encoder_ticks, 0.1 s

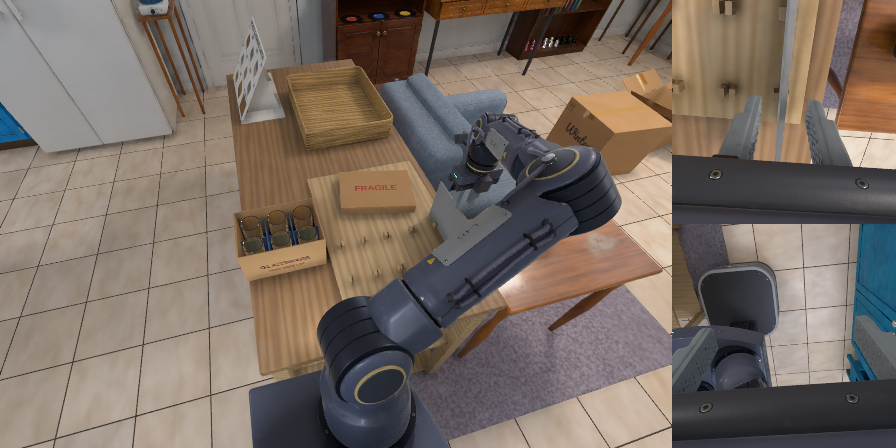R joints -10 4 -2 63 -22 114 -1, 371 -318 594, 0 0 -100, 0 -100 0, 110. L joints 4 59 -74 70 48 69 23, 461 551 193, 0 0 -100, 100 1 0, 35. Torso joints 582. Base. Head 76 52. Camera -9 74 829, 15 60 -78, 97 -25 0
1936,2094,2022,2766,1802,3345,2036,110,2098,2718,1205,2842,2593,2835,2312,35,582,0,0,2048,2910,2636

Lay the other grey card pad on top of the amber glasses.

1936,2093,2022,2769,1802,3344,2036,110,2114,2745,1226,2852,2614,2798,2300,35,583,0,0,2048,2910,2636
